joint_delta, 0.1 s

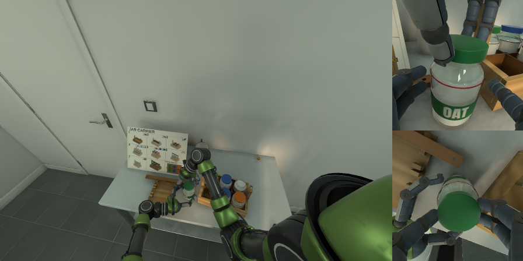R joints -3 10 104 42 -108 108, 508 -128 124, -1 0 -100, 2 -100 0, 49, tips 0 -32 144, 12 33 146, -12 34 146. L joints -17 4 71 83 -82 -6, 502 -118 68, 49 -85 -20, -87 -50 0, 84, tips 0 51 145, 12 -50 147, -12 -50 146. Torso joints 704. Base. Head -20 41. Camera 113 -29 878, 71 -26 -66, -34 -94 0

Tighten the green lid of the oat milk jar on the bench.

R500500501500500500485t500533488i500472492m500471492 L494509488501507498476t500488500i500511500m500511500 B500500500
